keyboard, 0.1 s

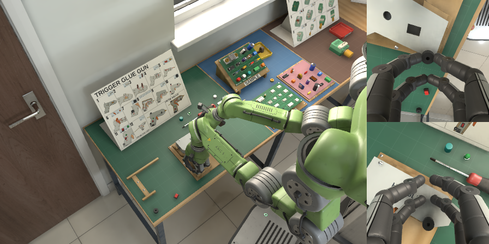R 65 1191 832, -49 85 21, 39 -1 92, 6, tips 18 -11 147, 18 10 146, -18 11 147, -18 -11 147. L 44 1195 629, -5 100 -6, 79 0 -61, 13, tips 18 14 146, 18 -15 146, -18 -6 143, -18 6 143. Base. Camera 2009, 0 81 58, 100 0 0

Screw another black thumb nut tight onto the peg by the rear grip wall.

L> f1 s1 x13
